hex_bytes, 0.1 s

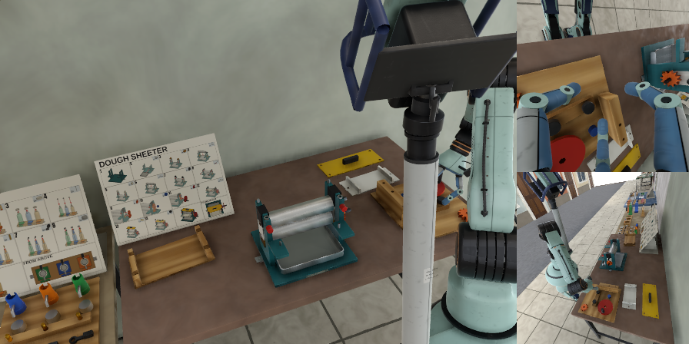R 469 851 1033, -51 82 -28, -81 -34 47, 73, tips 0 -45 146, 39 22 147, -38 22 146. Base. Camera 978, -5 57 82, 100 10 0

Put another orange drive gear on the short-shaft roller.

7A676F7DE87675A8717B8800800800800800800800800800800800800
